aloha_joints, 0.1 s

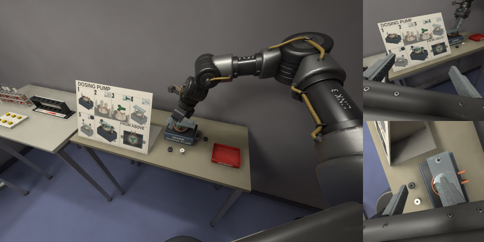R joints 104 26 -109 101 -52 1 -66, 589 -103 1015, 25 33 -91, 79 -62 -1, 66. L joints 12 101 -57 106 33 40 -119, 446 468 1083, 63 -76 -15, -76 -56 -34, 110. Torso joints 768. Head -14 44. Camera 130 -19 1468, 70 -17 -70, -24 -97 0
[0.207, 1.755, -1.000, 1.853, 0.583, 0.706, -2.080, 1.00, 1.817, 0.455, -1.907, 1.757, -0.913, 0.012, -1.147, 0.60, 0.768, -0.243, 0.769]

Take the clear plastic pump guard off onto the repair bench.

[0.208, 1.756, -1.000, 1.852, 0.584, 0.707, -2.078, 1.00, 1.794, 0.564, -1.927, 1.696, -0.778, 0.074, -1.386, 0.60, 0.768, -0.243, 0.769]
